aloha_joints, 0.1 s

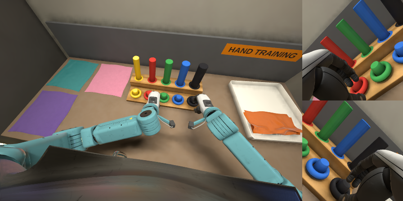R joints 7 33 -36 125 -12 -62 48, 443 -169 903, 34 2 -94, 94 7 34, 26, tips 15 26 125, 21 67 125, 4 67 126. L joints 27 16 -67 114 -28 -89 70, 427 37 902, 34 3 -94, -94 -7 -34, 26, tips 15 -27 124, 21 -67 125, 4 -67 125. Torso joints 370. Base. Head 9 57. Camera 117 11 1413, 53 8 -84, 15 -99 0
[0.464, 0.281, -1.170, 1.982, -0.484, -1.548, 1.224, 0.27, 0.015, -0.027, 0.124, 0.021, -0.067, 0.125, 0.004, -0.067, 0.125, 0.118, 0.570, -0.622, 2.174, -0.201, -1.091, 0.838, 0.27, 0.015, 0.026, 0.125, 0.021, 0.067, 0.125, 0.004, 0.067, 0.126, 0.370, 0.000, 0.000, 0.000, 0.149, 1.001]

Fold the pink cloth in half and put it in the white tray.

[0.464, 0.281, -1.170, 1.982, -0.484, -1.548, 1.224, 0.27, 0.015, -0.026, 0.125, 0.022, -0.067, 0.125, 0.004, -0.068, 0.125, 0.118, 0.570, -0.622, 2.174, -0.201, -1.091, 0.837, 0.27, 0.015, 0.027, 0.125, 0.021, 0.067, 0.126, 0.004, 0.067, 0.125, 0.370, 0.005, 0.063, 0.000, 0.147, 1.001]
